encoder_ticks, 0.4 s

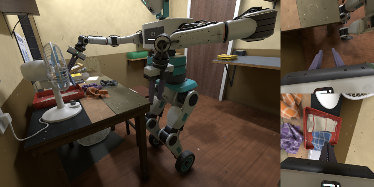R joints 83 63 -78 85 71 -61 -64, 650 -417 947, 60 -1 -80, 80 -1 60, 3. L joints 99 77 -105 125 96 -74 -43, 352 276 861, 0 -21 -98, -100 0 0, 40. Torso joints 318. Base. Camera 714 744 1134, -47 -79 -38, -84 53 -6
2988,2760,1163,3015,2851,1351,1322,3,3171,2922,848,3473,3138,1201,1557,40,318,0,0,2048

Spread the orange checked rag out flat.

2949,2629,1178,2788,2837,1482,1224,4,3170,2922,848,3472,3138,1201,1557,40,318,0,0,2048
